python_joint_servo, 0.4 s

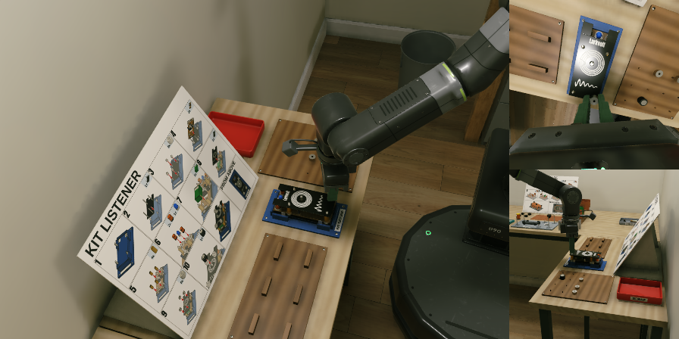R joints 51 34 83 0 63 -167, 325 -428 71, 0 0 -100, -90 -44 0, 14. Torso joints 369. Camera 978 -239 995, -55 -31 -78, -41 91 -8
arm.servo_j([0.887, 0.600, 1.451, 0.001, 1.092, -2.915])
arm.gripper.move(0.014)
torso.move(0.369)

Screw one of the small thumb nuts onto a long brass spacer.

arm.servo_j([0.887, 0.602, 1.461, 0.003, 1.073, -2.260])
arm.gripper.move(0.000)
